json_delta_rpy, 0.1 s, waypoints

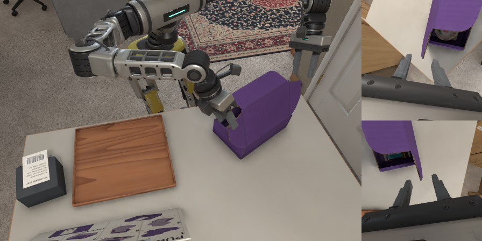R 567 -154 210, 36 29 -88, 93 -1 38, 45. L 568 182 210, 37 -30 -88, -92 -1 -38, 45. Base. Camera 858 -523 822, -49 35 -80, 59 80 -2

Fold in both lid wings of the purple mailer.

{"right": {"position": {"x": 6.1, "y": 7.1, "z": -26.1}, "rotation": {"roll": -0.1, "pitch": 0.3, "yaw": 0.3}}, "left": {"position": {"x": 5.5, "y": -8.7, "z": -26.1}, "rotation": {"roll": 0.5, "pitch": -0.3, "yaw": -0.4}}, "base": {"forward": 0.8, "left": 0.1, "turn_left": 0.0}}
